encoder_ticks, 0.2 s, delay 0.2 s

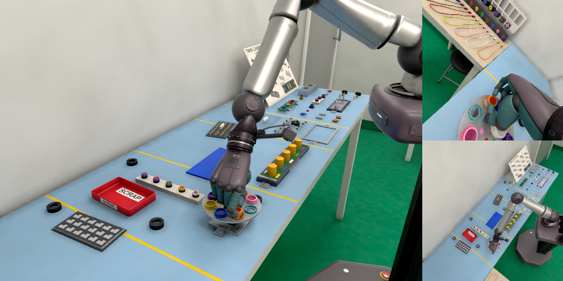R joints 1 66 40 93 -4 10 -64, 486 341 65, 1 3 -100, 17 98 3, 12, tips 18 28 107, 18 64 108, 7 45 63, -10 43 56, -22 42 51. Torso joints 759. Base. Camera 420 962 517, 18 -90 -41, -98 -19 0
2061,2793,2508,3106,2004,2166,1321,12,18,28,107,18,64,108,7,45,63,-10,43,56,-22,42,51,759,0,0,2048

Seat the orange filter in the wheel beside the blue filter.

2065,2792,2509,3114,2003,2160,1320,0,19,36,103,20,53,104,7,44,63,-10,43,57,-22,42,51,759,0,0,2048
